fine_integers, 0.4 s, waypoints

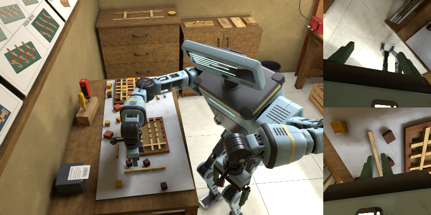R 611 -91 82, -1 -1 -100, -48 -88 1, 20. L 477 337 251, 0 0 -100, 0 -100 0, 110. Base. Camera 956 653 1057, -44 -64 -63, -81 58 -3
61057,-9052,8178,30328,-7791,-182,2022,47718,33723,25142,-31409,0,4,11000,0,0,0

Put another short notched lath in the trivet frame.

61586,-8541,7427,30354,-7799,-70,2022,47701,33674,25162,-31415,1,1,11000,-5,2,-2
